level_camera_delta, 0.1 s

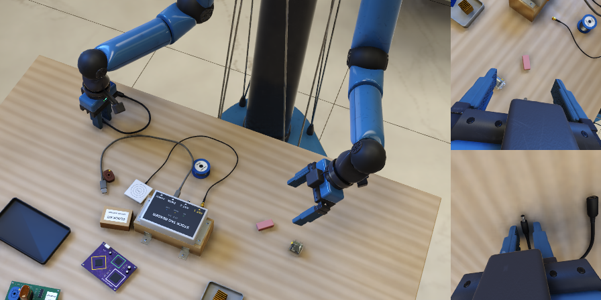R -256 1483 1117, 0 100 0, 57 0 82, 26. L 243 1369 809, -57 82 -4, -6 1 100, 94. Base. Camera 1495, 4 82 57, 100 -5 0

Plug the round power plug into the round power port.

R500499500500500500474 L500500500 B500500500
